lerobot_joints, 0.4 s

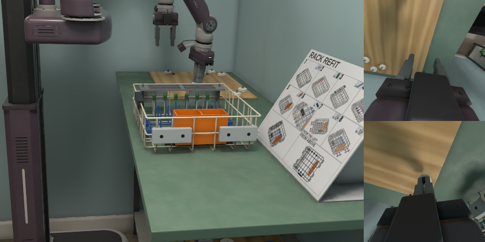R joints -25 52 41 49 16 38 -11, 484 55 71, -5 17 -98, 40 -90 -17, 7. L joints 9 17 35 108 5 21 -101, 379 236 183, 0 -3 -100, -100 -5 0, 52. Torso joints 881. Base. Camera 93 -1619 459, 19 93 -31, 98 -18 4
{"right_j1.pos": -25.4, "right_j2.pos": 51.6, "right_j3.pos": 40.8, "right_j4.pos": 48.8, "right_j5.pos": 16.2, "right_j6.pos": 38.5, "right_j7.pos": -11.0, "right_grip.pos": 7, "left_j1.pos": 9.4, "left_j2.pos": 16.7, "left_j3.pos": 34.7, "left_j4.pos": 107.9, "left_j5.pos": 4.8, "left_j6.pos": 20.8, "left_j7.pos": -100.8, "left_grip.pos": 56, "t1.pos": 881.1, "forward.pos": 0.0, "left.pos": 0.0, "turn_left.pos": 0.0}

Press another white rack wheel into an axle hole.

{"right_j1.pos": -16.9, "right_j2.pos": 15.7, "right_j3.pos": 66.5, "right_j4.pos": 67.4, "right_j5.pos": 69.3, "right_j6.pos": 44.6, "right_j7.pos": -46.1, "right_grip.pos": 0, "left_j1.pos": 12.4, "left_j2.pos": 16.1, "left_j3.pos": 38.7, "left_j4.pos": 102.9, "left_j5.pos": 49.1, "left_j6.pos": 40.4, "left_j7.pos": -144.6, "left_grip.pos": 56, "t1.pos": 876.0, "forward.pos": -0.1, "left.pos": 0.0, "turn_left.pos": 0.0}
